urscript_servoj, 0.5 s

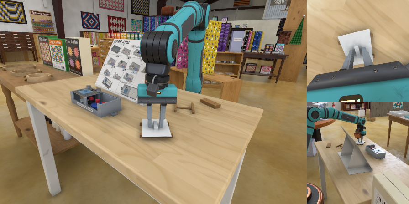R joints -11 18 90 0 71 153, 812 153 30, 0 0 -100, 62 -78 0, 26. Base. Camera 1200 398 277, -78 -52 -36, -56 82 4
servoj([-0.1994, 0.3189, 1.5781, 0.0035, 1.2416, 2.6696])
rq_move(196)
set_base([0.000, 0.000, 0.0000])

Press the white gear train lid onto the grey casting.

servoj([-0.1996, 0.3199, 1.5784, 0.0029, 1.2415, 2.6699])
rq_move(255)
